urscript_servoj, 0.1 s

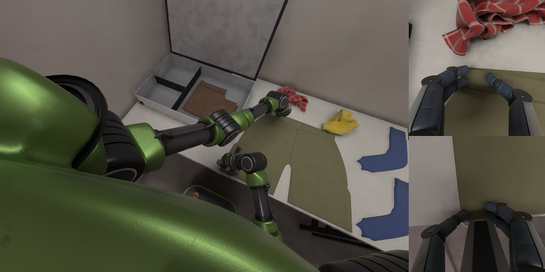R joints -34 -16 122 32 -82 127, 308 4 20, 0 0 -100, 0 -100 0, 29, tips 0 -24 146, 12 22 146, -12 22 146. L joints -28 46 34 27 -46 93, 746 -117 27, 47 11 -88, 0 -99 -12, 29, tips 0 24 146, 12 -23 146, -12 -23 146. Torso joints 613. Base. Head 26 64. Camera 89 26 797, 39 19 -90, 44 -90 0
servoj([-0.6020, -0.2767, 2.1308, 0.5624, -1.4330, 2.2137]) # right
rq_move(196) # right
set_thumb([0.000, -0.024, 0.146]) # right
set_index([0.012, 0.022, 0.146]) # right
set_middle([-0.012, 0.022, 0.146]) # right
servoj([-0.4802, 0.8102, 0.6001, 0.4671, -0.8067, 1.6260]) # left
rq_move(196) # left
set_thumb([0.000, 0.024, 0.146]) # left
set_index([0.012, -0.023, 0.146]) # left
set_middle([-0.012, -0.023, 0.146]) # left
set_torso([0.613])
set_base([0.000, 0.000, 0.0000])
set_head([0.4539, 1.1241])

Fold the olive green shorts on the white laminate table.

servoj([-0.6024, -0.2784, 2.1294, 0.5626, -1.4306, 2.2122]) # right
rq_move(199) # right
set_thumb([0.000, -0.022, 0.146]) # right
set_index([0.012, 0.021, 0.146]) # right
set_middle([-0.012, 0.021, 0.146]) # right
rq_move(195) # left
set_index([0.012, -0.023, 0.147]) # left
set_middle([-0.012, -0.023, 0.147]) # left
set_base([0.000, 0.000, 0.0001])
